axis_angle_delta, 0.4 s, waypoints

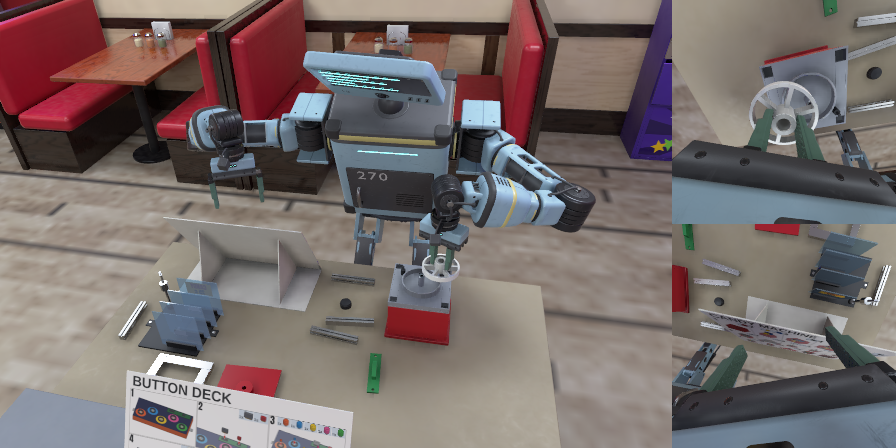R 375 -372 346, 16 7 -98, 41 -91 1, 110. L 404 176 232, -1 0 -100, -43 -90 0, 31. Base. Camera 1418 174 1074, -78 -21 -58, -23 97 -5

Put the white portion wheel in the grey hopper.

right position: 0.0 0.0 0.0; rotation: 0.77 -0.63 0.14 0.1
left position: -0.8 -5.0 -2.2; rotation: -0.07 -0.02 -1.00 4.5; gripper: 0.0
base: 0.0 0.0 0.0
